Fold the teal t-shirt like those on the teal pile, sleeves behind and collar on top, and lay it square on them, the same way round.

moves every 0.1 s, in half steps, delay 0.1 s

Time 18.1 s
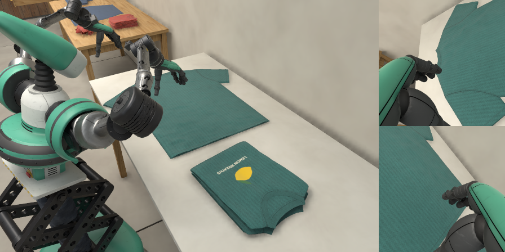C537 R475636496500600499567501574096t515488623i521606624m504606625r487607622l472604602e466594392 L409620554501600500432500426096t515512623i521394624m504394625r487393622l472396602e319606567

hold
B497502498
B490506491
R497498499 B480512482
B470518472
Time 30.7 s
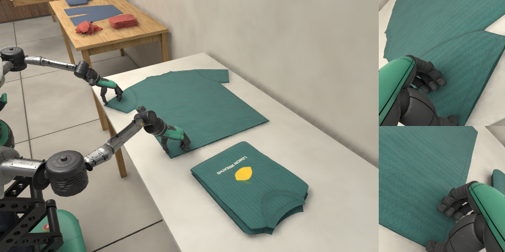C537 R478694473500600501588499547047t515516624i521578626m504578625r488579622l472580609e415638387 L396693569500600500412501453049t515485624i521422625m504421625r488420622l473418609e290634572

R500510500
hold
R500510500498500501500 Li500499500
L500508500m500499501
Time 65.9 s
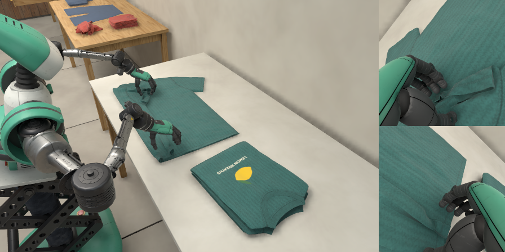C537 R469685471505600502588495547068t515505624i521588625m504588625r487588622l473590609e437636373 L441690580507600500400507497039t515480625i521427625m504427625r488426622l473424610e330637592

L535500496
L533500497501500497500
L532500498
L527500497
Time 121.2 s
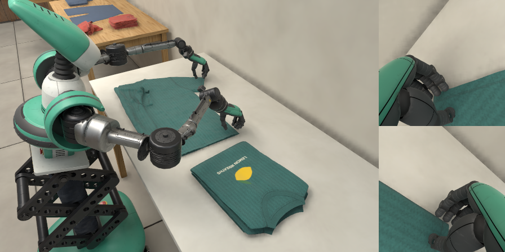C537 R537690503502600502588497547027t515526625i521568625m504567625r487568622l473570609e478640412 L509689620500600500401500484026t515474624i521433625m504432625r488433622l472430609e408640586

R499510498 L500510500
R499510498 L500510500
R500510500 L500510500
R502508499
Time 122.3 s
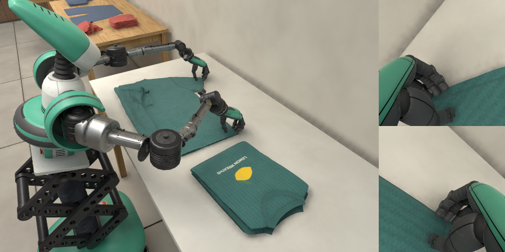C537 R537693502503600502588497547027t515526625i521568625m504567625r487568622l473570609e478641412 L510692620501600500401501484026t515474624i521433625m504432625r488433622l472430609e408641586

R498504501 L499504498
R500506500 L499504498
R500506500 L500506500
R500506500 L500506500
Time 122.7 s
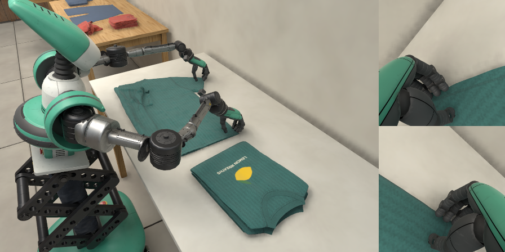C537 R537694503503600502588497547027t515526625i521568625m504567625r487568622l473570609e478642413 L510693620501600500401501484026t515474624i521433625m504432625r488433622l472430609e408641586

R500508500 L500508500
R502506499498500501500
hold
R502508499
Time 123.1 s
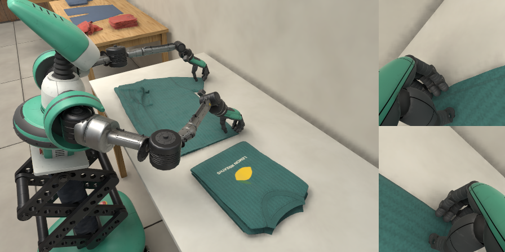C537 R537694503502600501588497547026t515526625i521568625m504567625r487568622l473570609e478642413 L510693620501600500401501484026t515474624i521433625m504432625r488433622l472430609e408642585

hold
R500506500
L500506500
hold
R502506499t500500499
hold
Lt501501500m500501500
Rt500502500i500498500m500498500r500496500l500497500 Lt500497500i500503500m500503500r500504500l500503500
Ri500496501m500496501r500494500l500495500 Lt500495500i500505500m500505500r500506500l500505500
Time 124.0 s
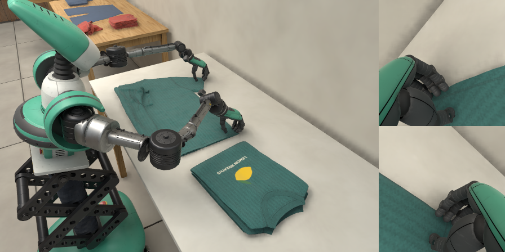C537 R537694503502600501588498547026t515526624i521567625m504567625r487567622l472569609e478642413 L510693620501600500401501484025t515473624i521433625m504433625r488433622l472431609e408642586

R502506499 Ll500505500
Rt500503501i500495500m500495500r500494500l500495500 Lt500495500i500505500m500505500r500506500l500505500
Ri500493500m500494500r500494500l500496500 Lt500495500i500505500m500505500r500506500l500505500
Rt500504501i500493500m500494500r500494500l500496500 Lt500495500i500505500m500505500r500506500l500505500
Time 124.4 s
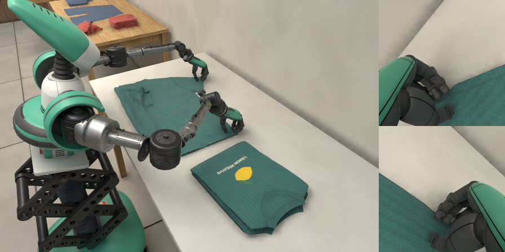C537 R537694503502600501588497547018t515528625i521561626m504561625r487559622l472563609e478642413 L510693620501600500401501484014t515468625i521439625m504440625r488441622l472437609e408642586

Rt500506500i500494500m500495500r500494500l500496500 L501508502t500494500i500505500m500505500r500506499l501505500
Rt500507499i500493499m500494499r500494500l500496500 Lt500494500i500505500m500505500r500506499l501505500
Rt500508499i500493499m500494499r500494500l500496500 Lt500494499i500505500m500505500r500505500l500505500
Ri500494500m500495500r500494500l500495500 Lt500493499i500506500m500505500r500504500l500505500
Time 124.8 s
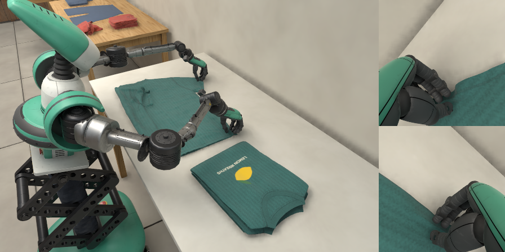C537 R537694502502600501588497547005t515533624i521553625m504554625r487552622l472558609e478642413 L510693620501600500401501484003t515463625i521445626m504446625r488448621l473444609e408642585

Rt500505500i500495499m500496500r500495499l500495500 Lt500493500i500506500m500505500r500505500l500505500
Rt501506500i500495499m500495500l500495500 Li500506499m500505500l500505500
Rt501502500m500495500l501495500 Lt500495499i500506498m500506499l500504500
Rt501509498i499496499m500497499l501496500 L498508501t502482493i499511496m500505497
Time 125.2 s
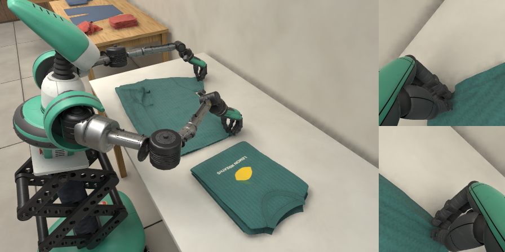C537 R537694503502600501588497547001t515534625i522550626m504551626r487547621l472552609e478642413 L510693620501600500401501484000t515462626i521448626m504449626r488453622l472450609e408642585

Rt502522493i498489496m500494497 Lt503468486i498518492m501508495
R500508500t504534485i497483492m501491494 Lt505460479i497523489m501510494
Rt505539481i497480490m501489494
hold
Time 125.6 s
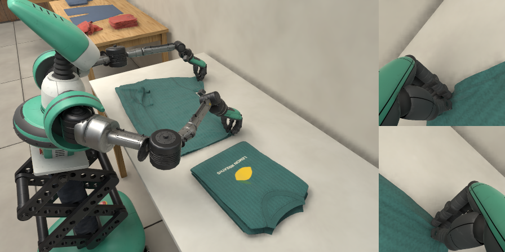C537 R537694503502600501588497547000t515537625i522549625m503551626r487547621l473549609e478642413 L509693619501600500401501484000t515460625i522447626m502452624r488453621l472451609e408642586

hold
R502506499t505537481i496479489m502491495
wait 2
R502508499
Ri496478489
L503508501
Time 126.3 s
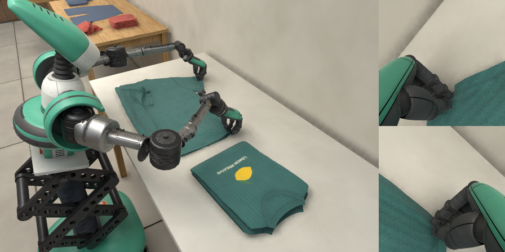C537 R537694503502600501588497547000t515539625i522551626m502548625r487547621l473549609e478642413 L509693620501600500401501484000t515460625i522447626m502452624r488453621l472451609e408642586

hold
Rm503491495
hold
hold
